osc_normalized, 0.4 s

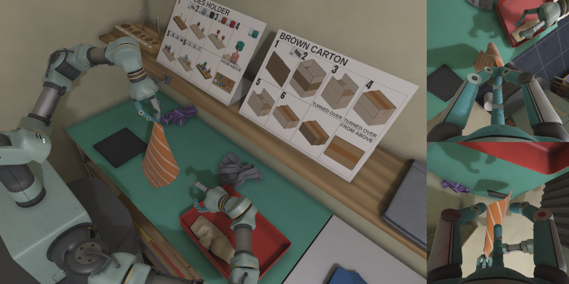R 471 -160 158, 3 85 -52, -96 17 22, 48, tips 0 -32 147, 28 16 147, -27 16 146. L 462 64 392, 9 -36 -93, -2 -93 36, 0, tips 0 8 147, 4 -3 148, -6 -5 147. Base. Camera 47 -579 1043, 53 46 -71, 70 -71 6

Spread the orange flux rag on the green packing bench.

[0.003, 0.023, 0.007, 0.124, -0.211, 0.150, 0.35, 0.000, 0.006, 0.000, -0.005, -0.006, 0.000, 0.000, 0.000, 0.000, -0.013, 0.002, 0.000, 0.143, -0.106, -0.378, 0.42, 0.000, 0.000, 0.000, 0.000, 0.000, 0.000, 0.000, 0.000, 0.000, 0.000, 0.000, 0.000]
